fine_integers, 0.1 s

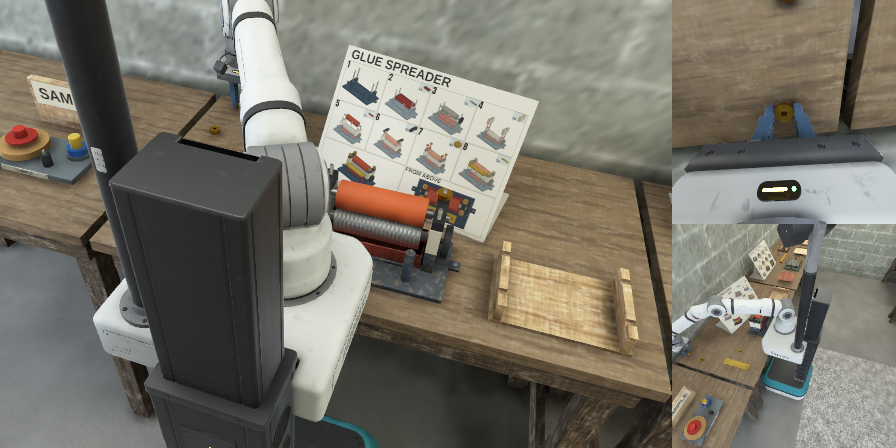R 686 371 17, 0 0 -100, 1 100 0, 27. Base. Camera -502 -229 794, 72 19 -67, 31 -95 6
68575,37088,1683,219,31384,39,2701,0,0,0

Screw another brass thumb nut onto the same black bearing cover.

68545,37063,2015,221,31384,37,1610,8,-1,5
